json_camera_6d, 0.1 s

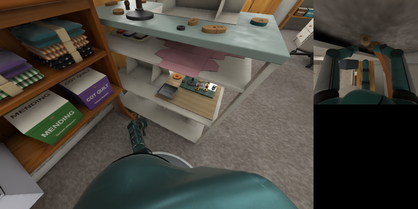R -155 151 968, -25 -7 97, -94 -23 -26, 43, tips 0 -30 153, 26 15 153, -26 15 152. Base. Head -24 52. Camera 914, 0 -61 -79
{"arm": {"position": [-0.155, 0.151, 0.968], "rotation": [-0.241, 0.971, 0.006, -0.937, -0.231, -0.261], "gripper": 0.043, "thumb": [0.000, -0.030, 0.153], "index": [0.026, 0.015, 0.153], "middle": [-0.026, 0.015, 0.152]}, "base": [0.000, 0.000, 0.000], "head": [-0.421, 0.910]}

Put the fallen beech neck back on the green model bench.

{"arm": {"position": [-0.156, 0.153, 0.973], "rotation": [-0.247, 0.969, 0.008, -0.937, -0.237, -0.256], "gripper": 0.043, "thumb": [0.000, -0.029, 0.153], "index": [0.026, 0.015, 0.153], "middle": [-0.026, 0.015, 0.152]}, "base": [0.000, 0.000, 0.000], "head": [-0.421, 0.910]}
